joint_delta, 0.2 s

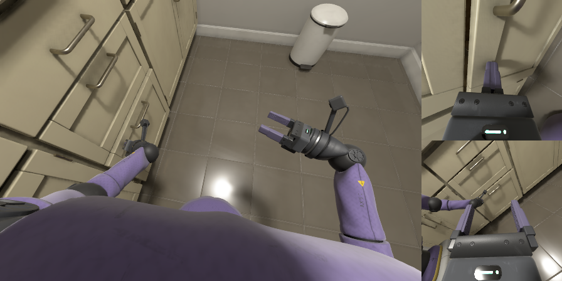R joints 8 29 0 106 -70 60 -56, 379 -99 532, 39 92 -7, 83 -39 -41, 68. L joints 19 28 -31 62 -32 -68 -136, 330 381 292, 24 80 -55, 9 -58 -81, 0. Torso joints 118. Camera 161 10 870, 39 7 -92, 18 -98 0

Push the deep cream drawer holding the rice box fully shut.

L507507503478503514503501
